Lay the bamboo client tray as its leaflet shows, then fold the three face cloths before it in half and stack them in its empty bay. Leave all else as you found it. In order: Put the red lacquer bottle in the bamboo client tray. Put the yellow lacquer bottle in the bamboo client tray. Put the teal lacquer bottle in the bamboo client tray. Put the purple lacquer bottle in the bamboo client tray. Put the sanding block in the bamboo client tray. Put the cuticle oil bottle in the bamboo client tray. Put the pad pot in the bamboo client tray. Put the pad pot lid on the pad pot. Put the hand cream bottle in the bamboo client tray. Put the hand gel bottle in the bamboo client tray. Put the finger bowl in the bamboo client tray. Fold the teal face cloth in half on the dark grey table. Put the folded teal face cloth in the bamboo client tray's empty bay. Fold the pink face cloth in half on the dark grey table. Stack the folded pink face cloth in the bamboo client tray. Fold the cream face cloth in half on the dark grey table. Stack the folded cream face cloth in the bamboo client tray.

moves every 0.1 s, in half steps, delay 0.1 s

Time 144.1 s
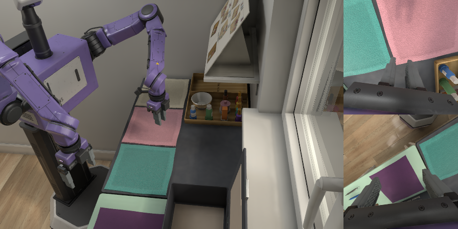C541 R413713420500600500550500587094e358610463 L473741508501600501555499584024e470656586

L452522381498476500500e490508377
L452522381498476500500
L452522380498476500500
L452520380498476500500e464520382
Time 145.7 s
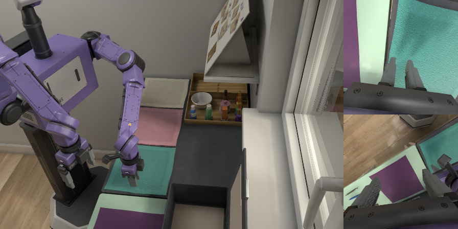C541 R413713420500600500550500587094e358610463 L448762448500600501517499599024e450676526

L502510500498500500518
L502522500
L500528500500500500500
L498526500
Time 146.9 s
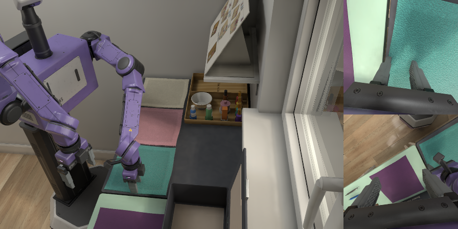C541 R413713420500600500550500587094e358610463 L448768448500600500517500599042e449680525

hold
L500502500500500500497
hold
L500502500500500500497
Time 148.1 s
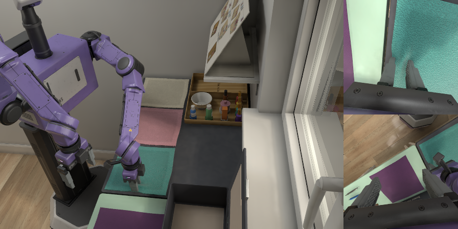C541 R413713420500600500550500587094e358610463 L448768448500600500517500599026e449680525

hold
L500502500500500500497
hold
L500502500500500500497
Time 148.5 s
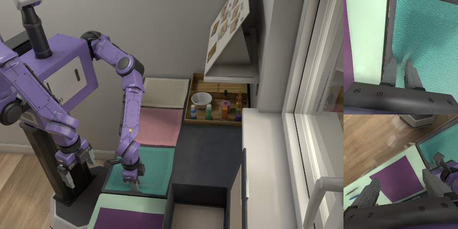C541 R413713420500600500550500587094e358610463 L448768448500600500517500599021e449680524

hold
L500502500500500500497
hold
L500502500500500500497
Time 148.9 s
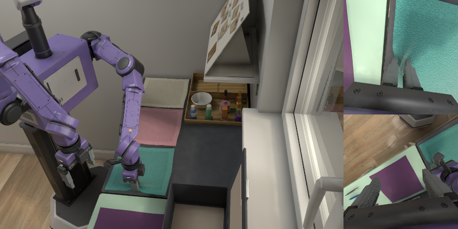C541 R413713420500600500550500587094e358610463 L448768448500600500517500599016e449680524

hold
L500502500500500500497
hold
L500502500500500500497
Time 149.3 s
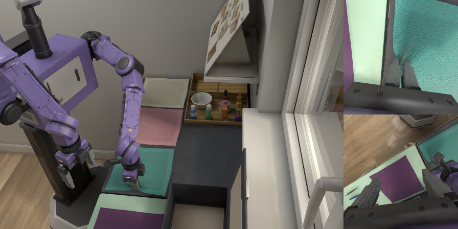C541 R413713420500600500550500587094e358610463 L448768448500600500517500599011e449680525

hold
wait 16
L500488502500500500497
L502474506
L502460508e515478513
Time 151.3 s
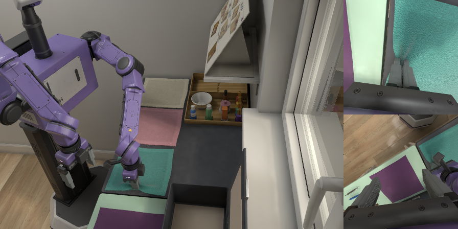C541 R413713420500600500550500587094e358610463 L448768448500600500517500599004e449680525

L502456510e515474515
L501456512
L503456514500500500506
L503454520
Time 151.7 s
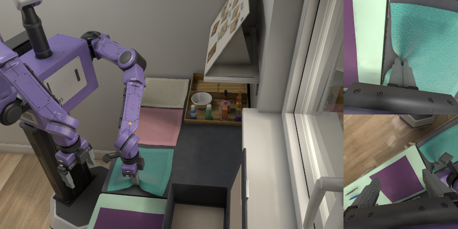C541 R413713420500600500550500587094e358610463 L448761449500600500517500599004e451674527

L503452526
L504452532
L506454538e522462535
L508456542e524464541
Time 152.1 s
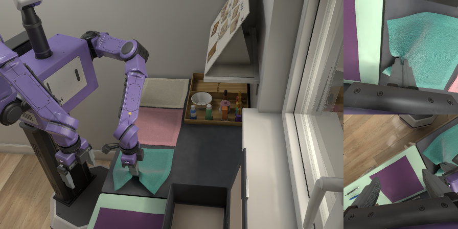C541 R413713420500600500550500587094e358610463 L449752454500600500517500599005e454667532

L508458542e522466543
L506462536e516470535
L503470528
L501482518
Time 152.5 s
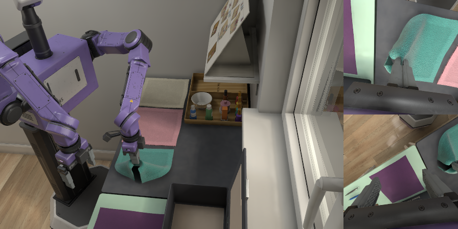C541 R413713420500600500550500587094e357611463 L450745461500600500517500599005e458660539

hold
hold
hold
hold
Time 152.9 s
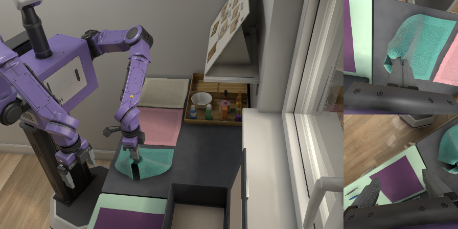C541 R413713420500600500550500587094e358610463 L451742463500600500517500599005e459658542

hold
hold
hold
hold
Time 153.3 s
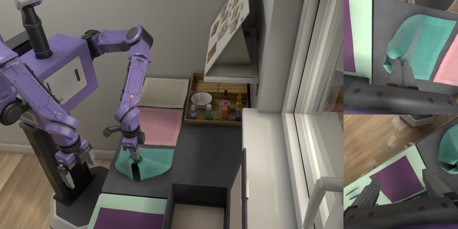C541 R413713420500600500550500587094e358610463 L451742463500600500517500599005e459658541

hold
L500500500
hold
hold
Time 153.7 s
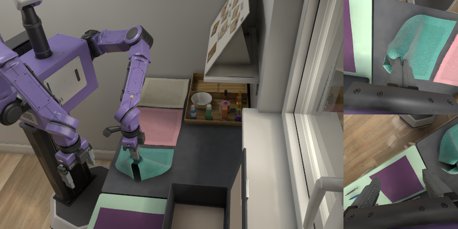C541 R413713420500600500550500587094e358610463 L451742463500600500517500599005e459658541

hold
hold
hold
hold
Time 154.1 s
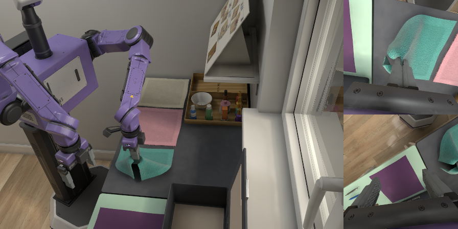C541 R413713420500600500550500587094e358610463 L451742463500600500517500599005e459658541

Le486480491
Le471458485
Le457444478
Le451444476
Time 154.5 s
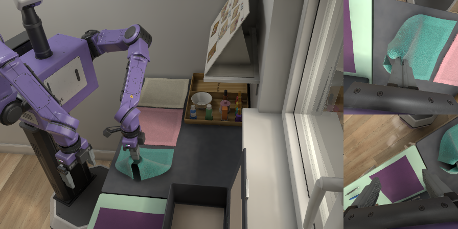C541 R413713420500600500550500587094e358610463 L451743463500600500517500599005e457655540

Le457456480
hold
hold
hold
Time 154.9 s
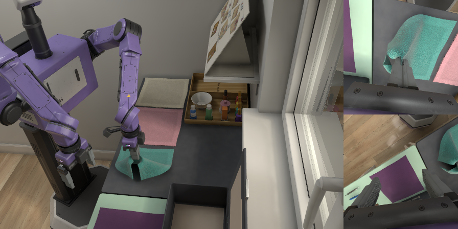C541 R412713420500600500550500587094e358610463 L450742463500600500517500599005e450647537

hold
hold
hold
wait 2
L502504510494500502500
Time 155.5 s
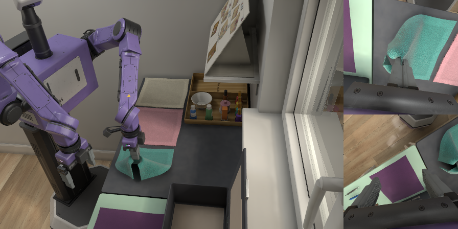C541 R413713420500600500550500587094e358610463 L451742463500600500517500599005e450647537

L505508522488500503500
L508514538480498503500
L510516551474498505500
L509520555468500504500
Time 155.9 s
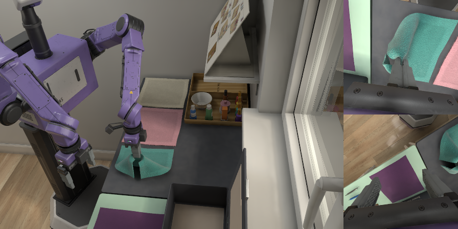C541 R413713420500600500550500587094e357610463 L452744468499600492516508598005e452645542

L509520555466500506500
L508522548466500506500
L506522544466500506500
L504524536466500506500
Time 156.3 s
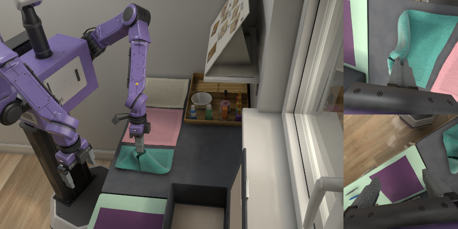C541 R413713420500600500550500587094e358610463 L453748477496596471515529594004e458641556

L504524532466500506500
L505524526466500506500
L503522522466500506500
L501522520466500506500
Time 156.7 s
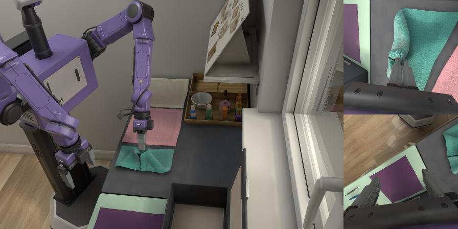C541 R413713420500600500550500587094e357610463 L454753483492587451514550586004e461641564

L501520518466500506500e487492475
L503518516466500506500e499506482
L503514514466500504500e518526503
L503514512464500506500e533544522
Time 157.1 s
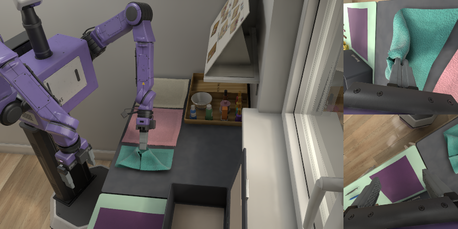C541 R412713420500600500550500587094e357611463 L454756486489574434512567573004e460641562

L503514512464500506500e540556536
L504514510466500506500e542564544
L502512508468498504500
L502510508470498505500
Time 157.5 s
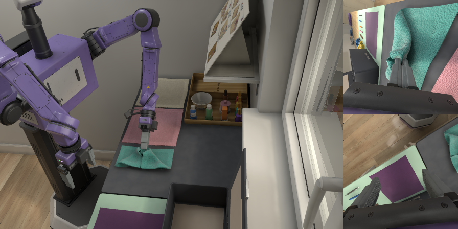C541 R413713420500600500550500587094e357610463 L455759488486558420510581557004e466650567

L502508508474500505500
L502506506480500503500
L500504504484500503500
hold
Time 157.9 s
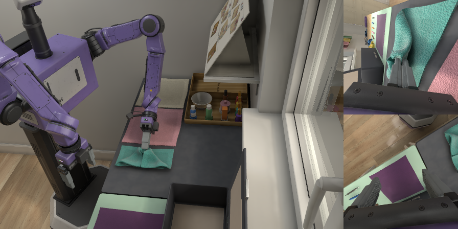C541 R413713420500600500550500587094e358610463 L455760489485545412507589544004e471660574

hold
L500500500
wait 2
L500500500500500500538
hold
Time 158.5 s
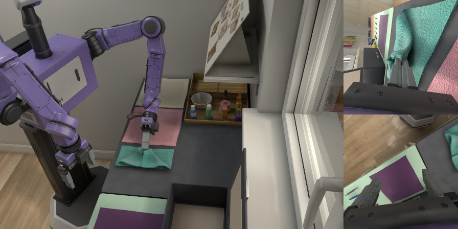C541 R413713420500600500550500587094e358610463 L455760489485542411507591542004e472662575

hold
hold
L500494506
L501486516504500498500
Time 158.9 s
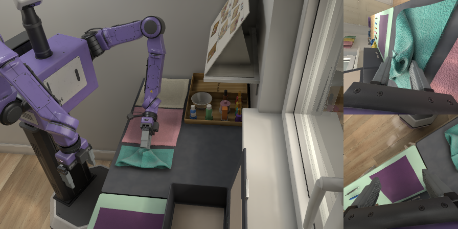C541 R413713420500600500550500587094e358610463 L455760489485542411507591542042e472662575

L507474526506500498500
L511466531508500498500
L515460529510500498500
L521454523514500499500
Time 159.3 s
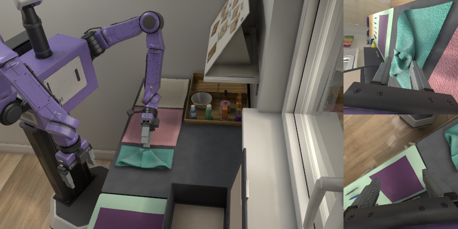C541 R413713420500600500550500587094e358610463 L456757493486545412507589544042e470656578

L523452517516500499500
L521460513514500497500
L514472509
L508486504504500498500
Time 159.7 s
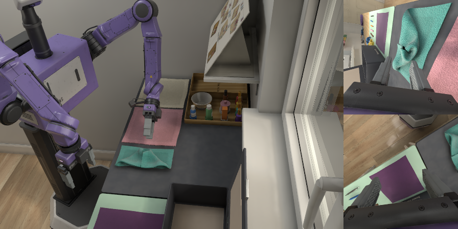C541 R413713420500600500550500587094e358610463 L460749497486553416508585552042e465644579

hold
hold
hold
hold
